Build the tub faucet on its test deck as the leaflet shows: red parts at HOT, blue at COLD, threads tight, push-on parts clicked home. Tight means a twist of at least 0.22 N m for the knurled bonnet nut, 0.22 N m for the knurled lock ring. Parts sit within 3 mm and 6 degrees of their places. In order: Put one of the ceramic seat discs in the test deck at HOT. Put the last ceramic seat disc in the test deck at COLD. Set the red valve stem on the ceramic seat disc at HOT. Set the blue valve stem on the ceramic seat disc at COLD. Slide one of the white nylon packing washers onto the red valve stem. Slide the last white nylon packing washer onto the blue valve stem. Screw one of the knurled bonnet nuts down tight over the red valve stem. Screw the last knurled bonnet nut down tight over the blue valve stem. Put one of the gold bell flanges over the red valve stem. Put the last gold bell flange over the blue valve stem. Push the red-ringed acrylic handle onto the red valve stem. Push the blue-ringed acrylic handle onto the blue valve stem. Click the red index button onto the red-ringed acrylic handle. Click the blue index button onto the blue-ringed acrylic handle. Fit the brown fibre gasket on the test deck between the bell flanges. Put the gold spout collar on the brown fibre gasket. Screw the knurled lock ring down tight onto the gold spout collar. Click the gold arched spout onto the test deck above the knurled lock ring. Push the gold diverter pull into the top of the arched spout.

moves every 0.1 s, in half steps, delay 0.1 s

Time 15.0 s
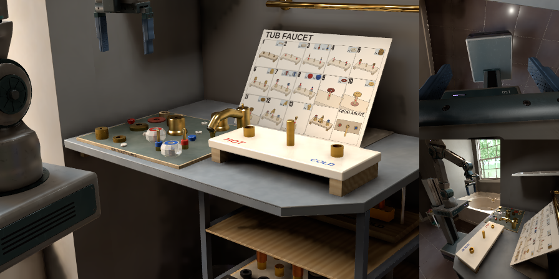C518 R455553568500600500586500449110e409461501

hold
E500490
E500465
E500434
E500411
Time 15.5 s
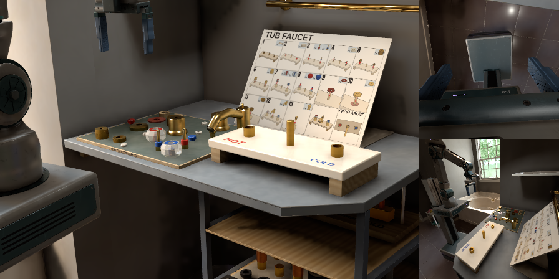C518 R455553568500600500586500449110e409461501

E500410
E500432
hold
hold
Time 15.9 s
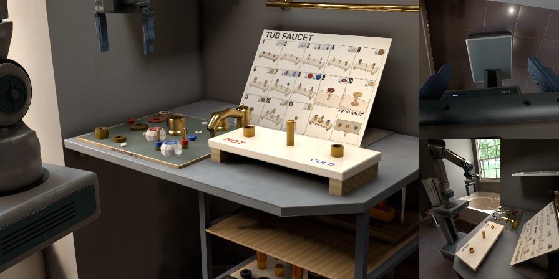C518 R455553568500600500586500449110e409461501

hold
hold
hold
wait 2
B506500496
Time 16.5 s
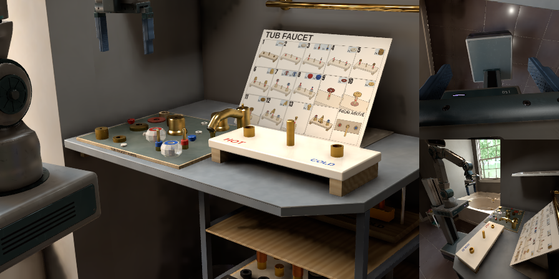C518 R455553568500600500586500449110e409461501

B518500486
B534499473
B548498461
B557498454
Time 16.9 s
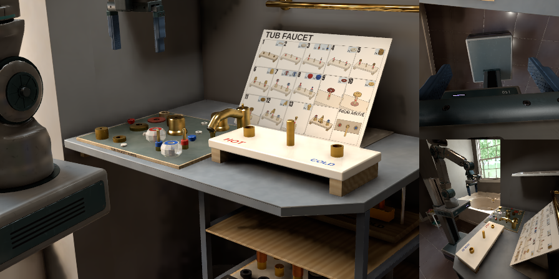C518 R466553574501600500582500443110e416461510

R503500499 B560497454
B556498456
R501500498 B547498463
B533499476
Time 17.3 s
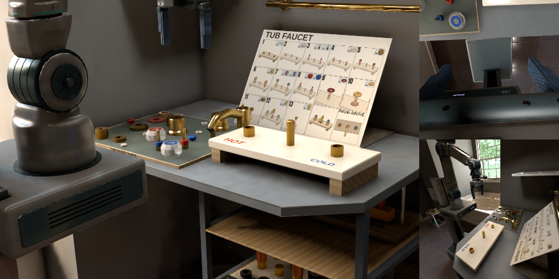C518 R491553584500600500574500433110e432461526

B517500488
R496498498
hold
hold
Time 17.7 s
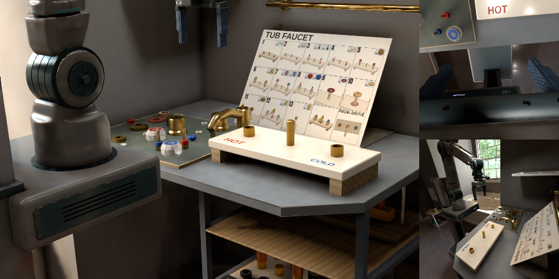C518 R494553585500600500573500432110e436461529

hold
hold
hold
E502506
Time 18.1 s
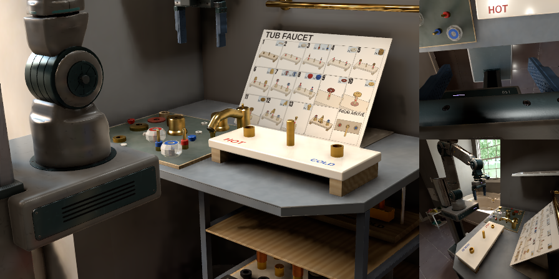C518 R494553585500600500573500432110e436461529

E510527
E522559
E534591
E541609
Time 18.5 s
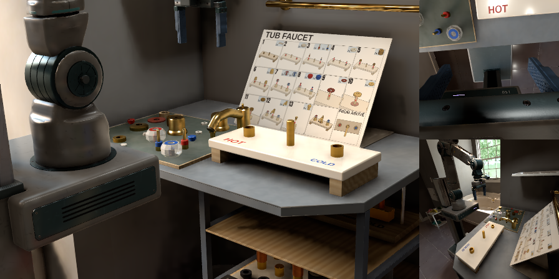C518 R495553585500600500573500432110e436461529

E540605
E530579
hold
hold
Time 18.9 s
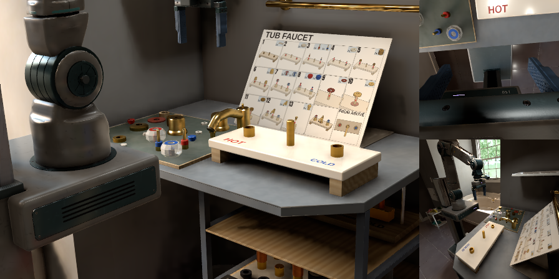C518 R495553585500600500573500432110e436461529

hold
hold
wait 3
R498502503
R492510514500498500500
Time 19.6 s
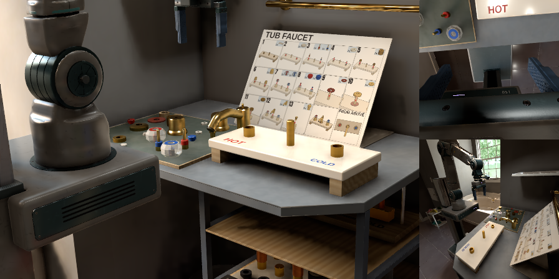C518 R495553585500600500573500432110e436461529

R480526532500494500500
R465544554500492500500
R448560571500490500500
R430572580500488500500
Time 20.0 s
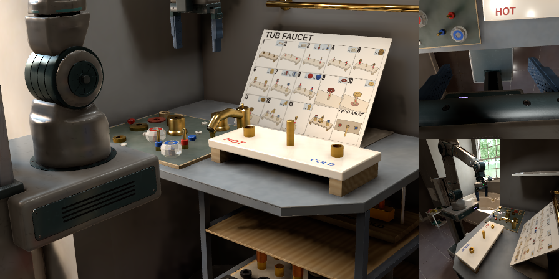C518 R490560593500600500576499435110e439462535

R415580581500486500500e514510564
R404582575502486501500e503514568
R403578564502486501500e495514565
R409568548502488501500e494514556
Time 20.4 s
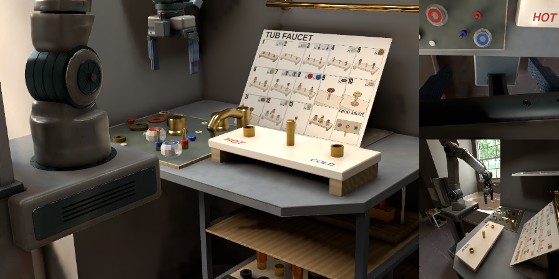C518 R472576609500600499582500442110e441464548

R427554532500492500500e491512544
R448536521501494498500e491508531
R473518509
R490506503502498501500
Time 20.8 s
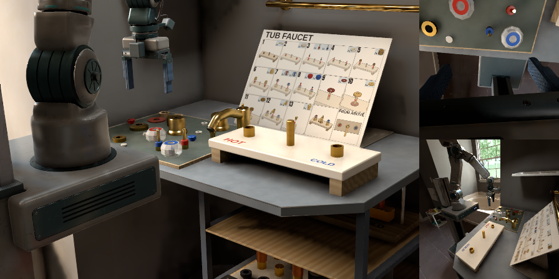C518 R458586616501600500585499447110e439466555

hold
hold
hold
R488516509500498500460
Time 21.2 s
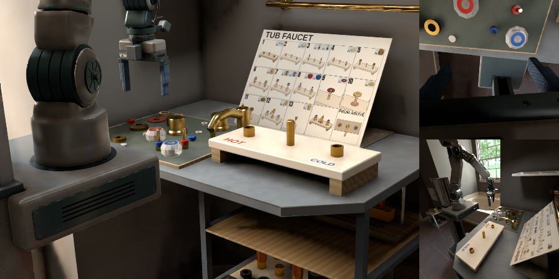C518 R458586616500600500585500448110e439466555

R475536519500496500460
R461558528500492500460
R453568534500490500465
R449574536500490500500
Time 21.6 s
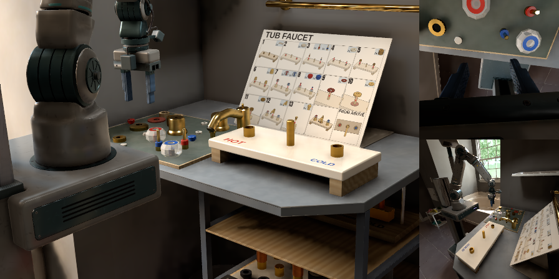C518 R451596621500600500588500452035e439470566

R449574539500490500500
R451572538502490501500
R457568532502492501500
R470554522502494501500
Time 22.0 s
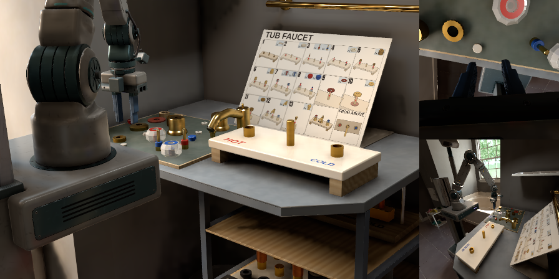C518 R441611628500600500591500458035e437479580

R483540512500496500500
R496520505
hold
hold
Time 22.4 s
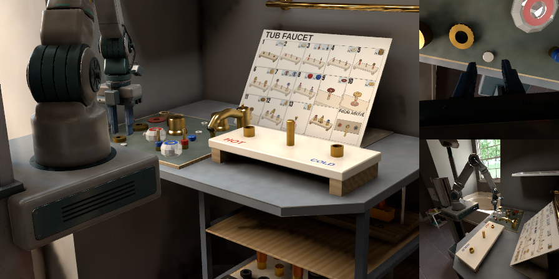C518 R439617630500600500591500459035e437482585

hold
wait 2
R499518502
R499534502
R500540503
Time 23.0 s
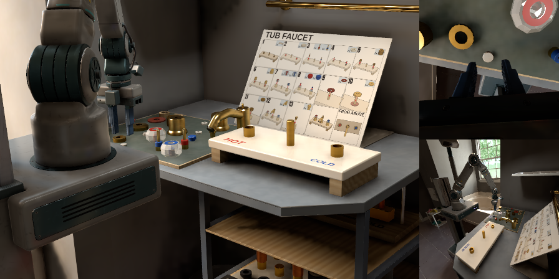C518 R439619630500600500591500459035e437484587

R500532503
R500520500
R500512500
hold
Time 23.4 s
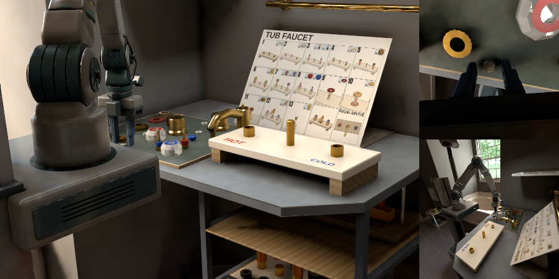C518 R439625631500600500591500459035e437488591

hold
hold
R500500500500500500465
hold
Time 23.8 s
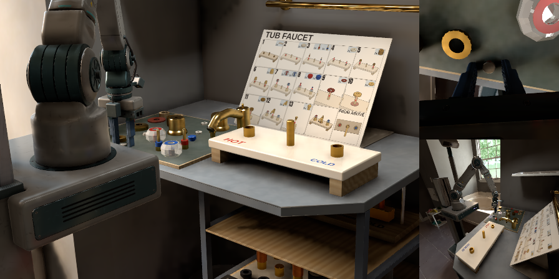C518 R439625631500600500591500459027e437488591

hold
hold
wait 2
R510474497500502500500
R525450491
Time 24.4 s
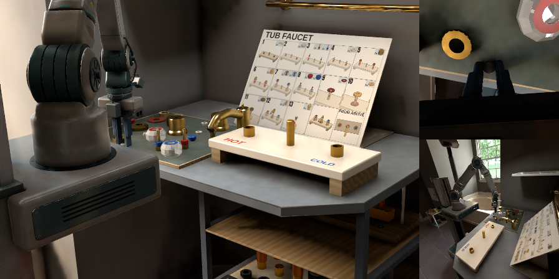C518 R440624631500600500591500459017e437487590

R555438482501506498500
R581442474500510500500
R596444474500512500500
R599446470500512500500
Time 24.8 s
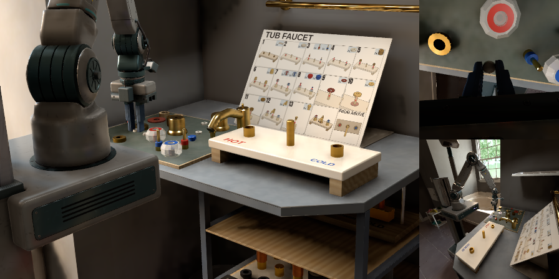C518 R454612626500600500589500454017e444479579

R599450470500512500500
R602456470500512500500
R605462470500514500500
R606466468500514500500
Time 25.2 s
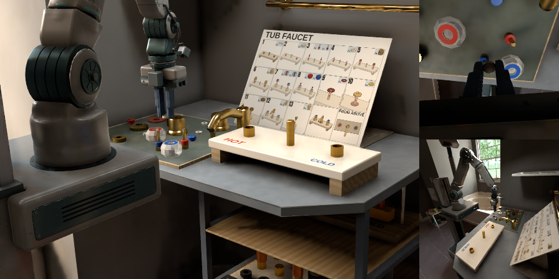C518 R475602620500600501584501446017e452474570

R606474468500514500500
R609482468498512499500
R611492467500514497500
R611500467501514498500
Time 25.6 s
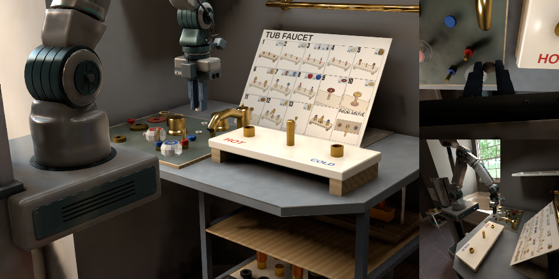C518 R497598613500600500579500438017e460475565

R609506468500514500500
R602508470500512500500
R576514478500508500500
R545518487501506498500
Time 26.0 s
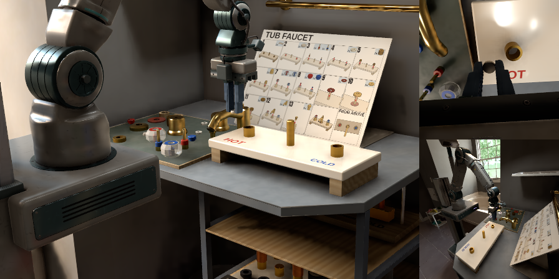C518 R517600607500600501573501432017e470479565

R519514495
hold
hold
hold
R507508485
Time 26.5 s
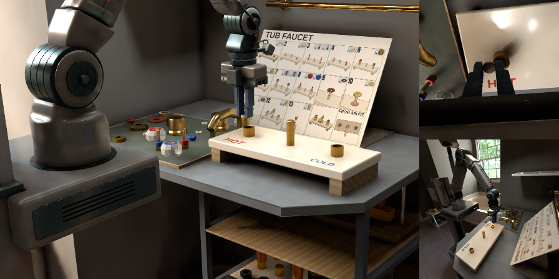C518 R519602606501600501572500431017e472480565

R514516473
R515524471
R509524485
R502520494
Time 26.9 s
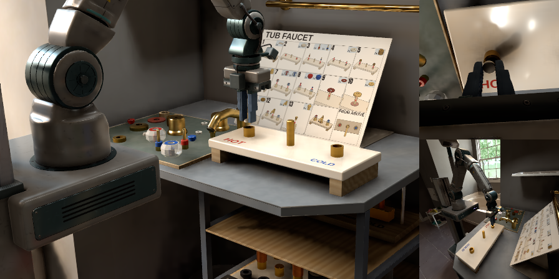C518 R521605602500600501572500431017e475481565

R500512500
hold
R500502500500500500513
hold
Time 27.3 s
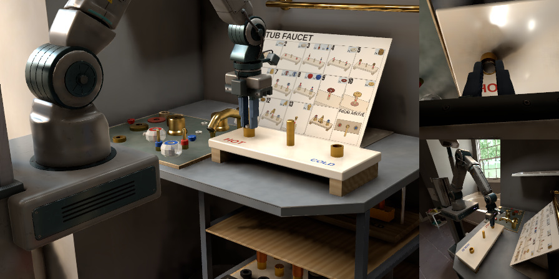C518 R521607602500600501572500431020e476482565

hold
hold
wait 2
R486486512500498500505
R469476524500496500500
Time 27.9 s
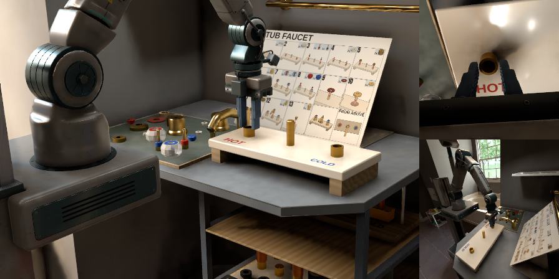C518 R521607602500600501572500431036e475482565

R440484545500492500500
R422502558500490500500
R410514567500490500500
R409514568498490499500
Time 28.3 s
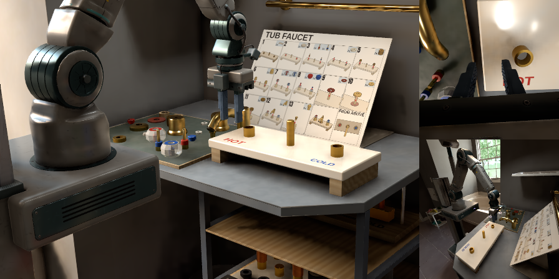C518 R506606613501600501577500436035e467480570

R408512566500488500500
R409512568500488500500
R410514567500488500500
R412514568499488502500
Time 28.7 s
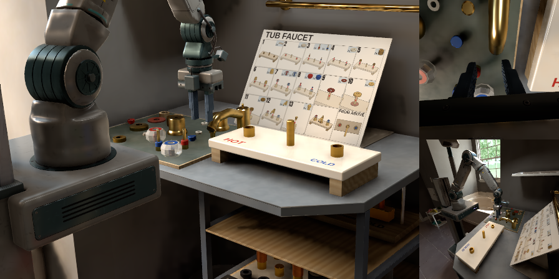C518 R488608627501600500582500442035e459482578

R412512568499490502500
R412512568500490500500
R409512568500488500500
R409512568502488501500
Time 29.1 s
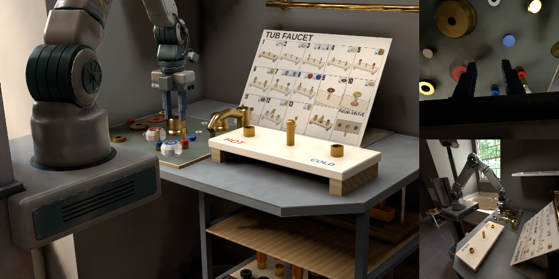C518 R470611641501600500586499449035e451486586

R413512564502490501500
R419514559500490500500
R440518545500492500500
R462522529
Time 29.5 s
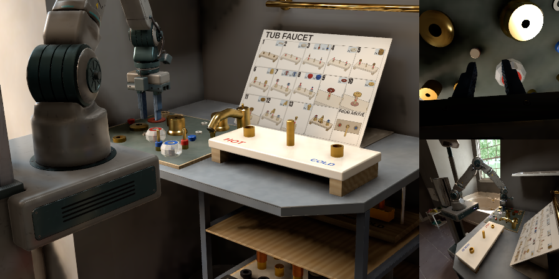C518 R453614653500600500589499455035e443491594

R485516513
hold
hold
R501498498500498500500
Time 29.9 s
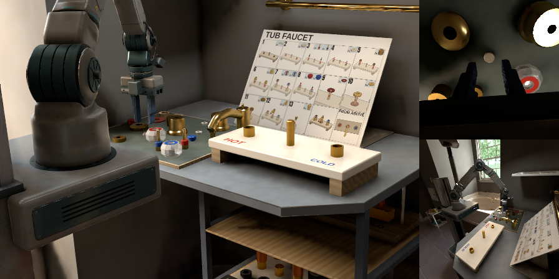C518 R451616655500600500589500455035e442493595

hold
hold
R500518500
R500536500
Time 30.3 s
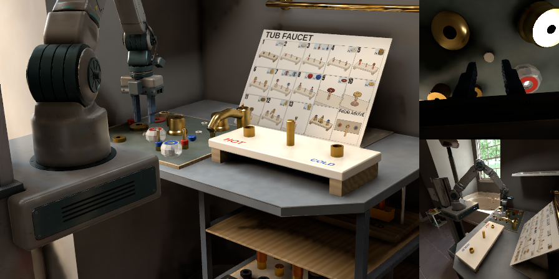C518 R452617655500600500590500456035e442494596

R500544500
R500536500
R501522498
R501512498
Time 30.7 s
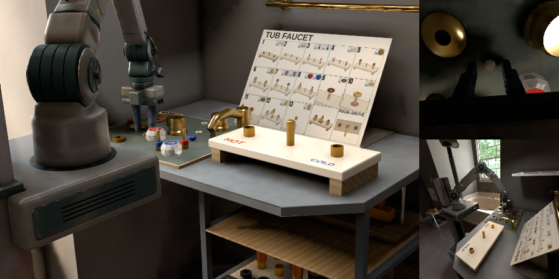C518 R452625655500600500590500456035e443498599

hold
hold
R500500500500500500465
hold
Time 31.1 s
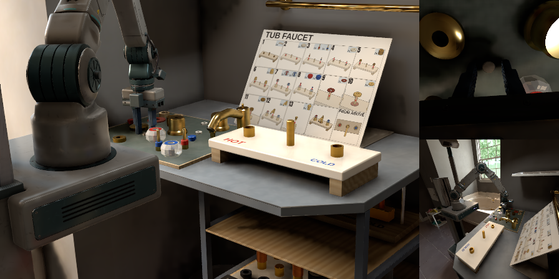C518 R452625655500600500590500456018e443498600

hold
hold
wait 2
R502472497
R509448492500502500500
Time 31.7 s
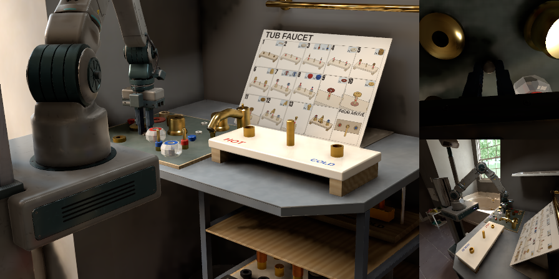C518 R452624655500600500590500456017e443497599

R529436466
R550448442500504500500
R566462425500506500500
R573474420500508500500
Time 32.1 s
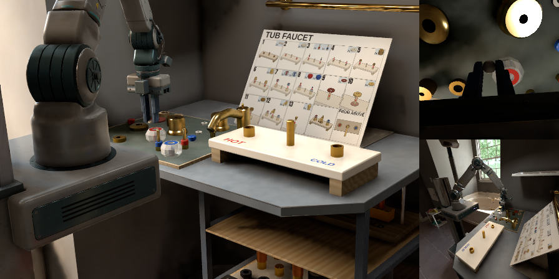C518 R460613645500600500588500453017e447487589

R572482417500508500500
R572482417500506500500
R573482415500506500500
R572480417500506500500
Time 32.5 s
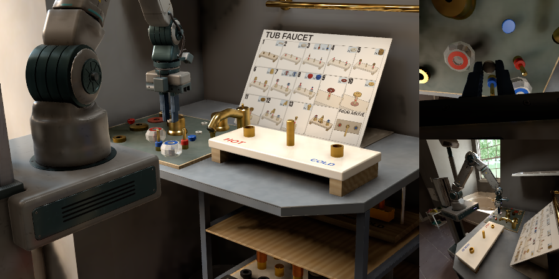C518 R475609628500600501586500449017e454480578

R572482417500508500500
R572482417
R572482417498506499500
R574480418498508499500
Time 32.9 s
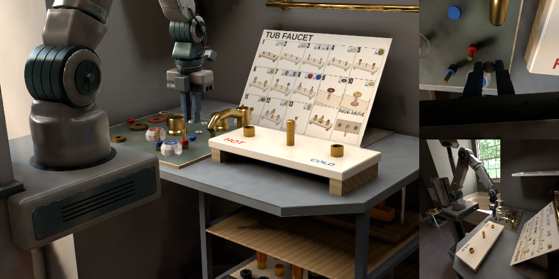C518 R490605611500600501584500446017e460476567

R574480418500508500500
R574482418500506500500
R577482418500506500500
R579484422500508500500
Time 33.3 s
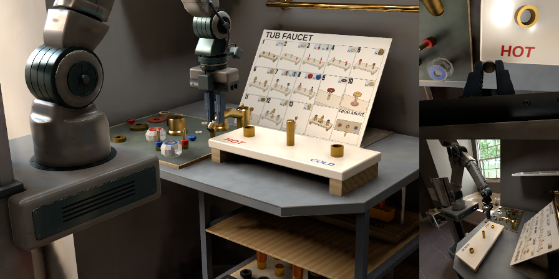C518 R505601594500600501581500441017e465473557

R585486427500508500500
R587488431498506499500
R590492436498506499500
R594494441500506500500e538516487
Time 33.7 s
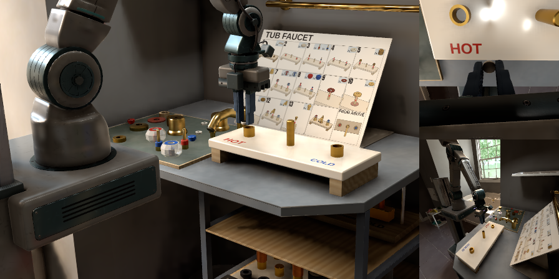C518 R522599579501600501578500438017e472474550

R599496448500508500500e546522490
R603498456500506500500
R605502460500506497500
R607504464501506498500
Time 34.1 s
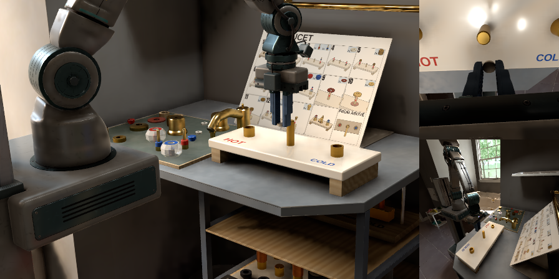C518 R543598569500600501575500434017e482479548

R601504467501506498500
R595504470500506500500
R570512478
R545518487
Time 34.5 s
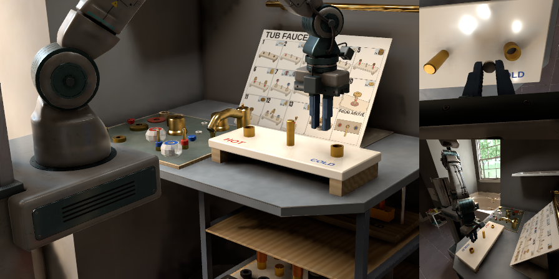C518 R562600563500600501573501431017e493487546

R518514496
R506504499
R499500502
hold
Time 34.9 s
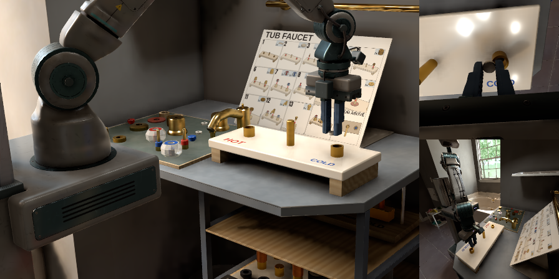C518 R564602563501600501573500431017e495489546

R501502498500502500500
R507508485
R511514473501500498500
R511522473501500498500
R507524485
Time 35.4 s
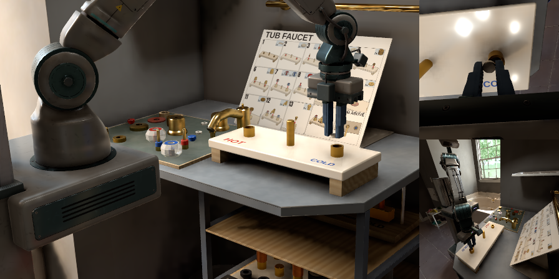C518 R566604559501600502572500431017e497491545

R501520496
R500512500
hold
R500502500500500500513
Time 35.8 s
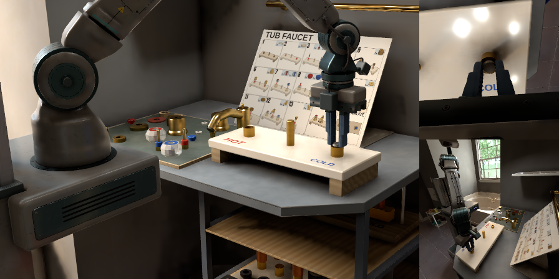C518 R566607558501600502572500431017e499492545

hold
hold
hold
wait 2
R484486505500500500494
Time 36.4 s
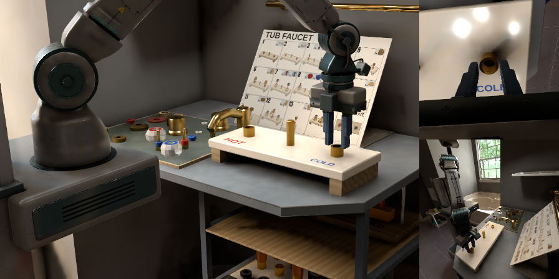C518 R566607558501600502572500431030e499492545

R465474513
R433476524500498500500
R410490534499496502500
R397500539499496502500
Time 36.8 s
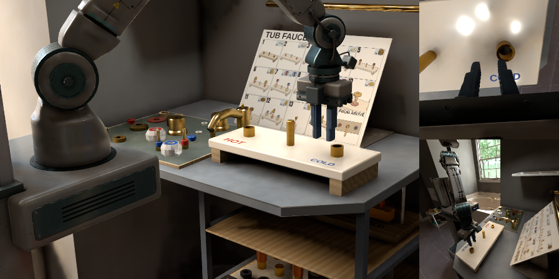C518 R554604562501600501573500431024e491485546

R395502540500496500500
R394502539500496500500
R397502539499496502500
R398502543499496502500
